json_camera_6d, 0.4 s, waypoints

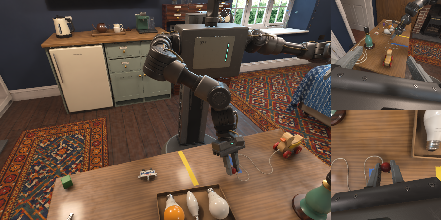R 247 220 687, 22 97 11, -90 24 -37, 23. L 705 -124 738, -78 55 -29, -51 -30 81, 110. Camera 1378, -1 -84 -54
{"right": {"position": [0.247, 0.220, 0.687], "rotation": [0.381, 0.019, -0.924, -0.899, 0.241, -0.366], "gripper": 0.023}, "left": {"position": [0.705, -0.124, 0.738], "rotation": [-0.364, -0.778, -0.512, -0.505, -0.296, 0.810], "gripper": 0.110}}

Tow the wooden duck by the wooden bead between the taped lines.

{"right": {"position": [0.273, 0.078, 0.703], "rotation": [0.509, 0.004, -0.861, -0.818, 0.316, -0.482], "gripper": 0.014}, "left": {"position": [0.705, -0.124, 0.738], "rotation": [-0.364, -0.778, -0.511, -0.505, -0.296, 0.811], "gripper": 0.110}}
